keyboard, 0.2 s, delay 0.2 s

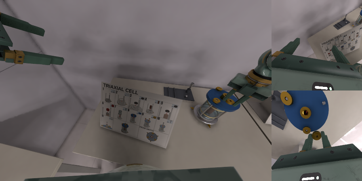R 444 343 251, 0 100 -1, 64 -1 -77, 29. L -246 100 263, 42 57 71, 62 39 -68, 110. Base. Camera 1446, 0 73 68, 100 0 0

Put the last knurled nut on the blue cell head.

R> d32 w1 q20 x10
